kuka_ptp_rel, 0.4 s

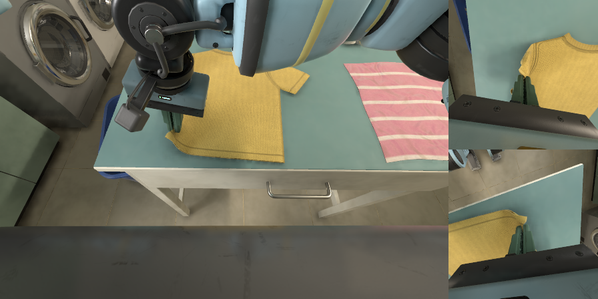R joints 135 4 -90 98 -84 80 -80, 436 97 843, 5 17 -98, 10 98 17, 3. L joints 136 17 -92 69 94 -95 45, 638 112 872, 6 5 -100, -10 -99 -6, 3. Torso joints 256. Base. Head 0 62. Camera 223 0 1136, 47 0 -88, 0 -100 0

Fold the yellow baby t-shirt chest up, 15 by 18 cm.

R: PTP_REL {A1 -0.33, A2 2.38, A3 0.62, A4 2.94, A5 -1.46, A6 -1.97, A7 0.39}
R: GRIP(0.0)
L: PTP_REL {A1 1.92, A2 -2.44, A3 -1.86, A4 -0.54, A5 0.62, A6 0.22, A7 1.64}
L: GRIP(0.0)
